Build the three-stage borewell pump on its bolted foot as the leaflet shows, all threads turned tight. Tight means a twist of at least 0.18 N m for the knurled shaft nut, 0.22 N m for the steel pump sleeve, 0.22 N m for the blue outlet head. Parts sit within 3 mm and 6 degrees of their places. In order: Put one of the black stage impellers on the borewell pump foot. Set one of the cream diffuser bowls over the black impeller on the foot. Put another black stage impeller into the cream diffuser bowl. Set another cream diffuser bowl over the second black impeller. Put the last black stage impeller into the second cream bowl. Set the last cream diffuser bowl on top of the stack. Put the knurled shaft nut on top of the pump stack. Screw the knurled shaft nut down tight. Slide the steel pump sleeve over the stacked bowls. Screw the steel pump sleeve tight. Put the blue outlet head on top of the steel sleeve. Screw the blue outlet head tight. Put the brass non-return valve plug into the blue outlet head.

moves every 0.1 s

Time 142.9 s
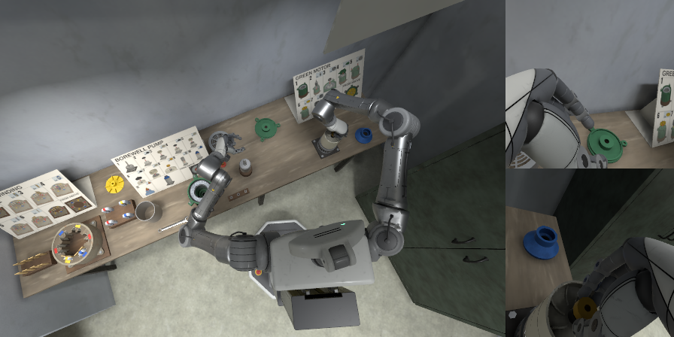C574 R598811383500600501595500469022t515530635i526568636m506567636r489544571e620708344 L480785361573564523531500405021t514475634i517423635m507453580r489456571e424808259

R501500499500524500500t500499500i500497500
R501500499500539501500t501510497i499497498m500494497r500500499
R501500499500550501500t502520494i498494497m500490496r500500497
R501500499500556501500t502525492i498489496m500487495e512527502
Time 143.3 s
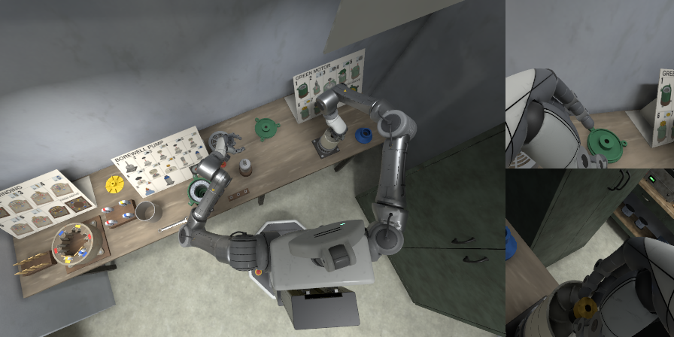C574 R598812383501600500561500421020t515531634i525567635m507567635r489544569e622716345 L480785361573564523531500405021t514475634i517423635m507453580r489456571e424808259

R502499498500557501500t502523493r500500497
R502499498500558501500t502522493r500500497
R502499498500557501500t502522493r500500497
R502499498501557501500t502523493r500500497e536510491
